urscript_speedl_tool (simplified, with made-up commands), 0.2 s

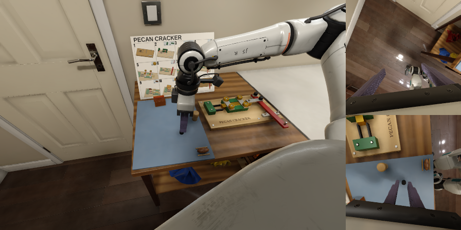R 41 389 321, 0 100 0, -12 0 -99, 30. L -440 254 -12, 0 100 0, 66 0 76, 128. Base. Head -29 46. Camera 445, 0 72 70, 100 0 0

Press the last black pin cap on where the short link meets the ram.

right: speedl(in_tool([0.001, 0.002, -0.002, 0.00, 0.00, 0.00]), a=5)
right: rq_move(195)
left: speedl(in_tool([0.000, 0.000, 0.000, 0.00, 0.00, 0.00]), a=5)
left: rq_move(0)
set_base([0.000, 0.000, 0.00])
set_head([0.00, 0.00])
